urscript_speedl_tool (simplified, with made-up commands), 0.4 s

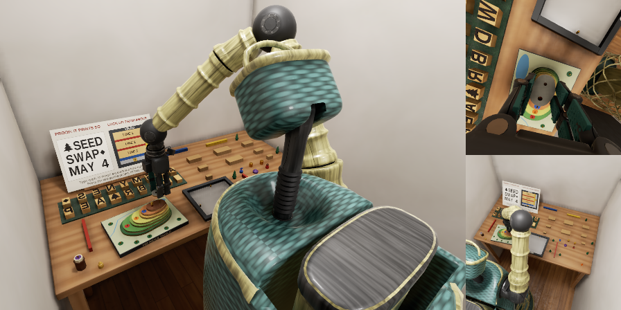R -240 608 807, 1 100 0, 66 -1 -75, 39. Base. Camera 740, 2 49 87, 100 -5 0

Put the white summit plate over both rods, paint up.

speedl(in_tool([-0.053, 0.017, 0.032, 0.01, 0.00, 0.00]), a=5)
rq_move(195)
set_base([0.000, 0.000, 0.000])
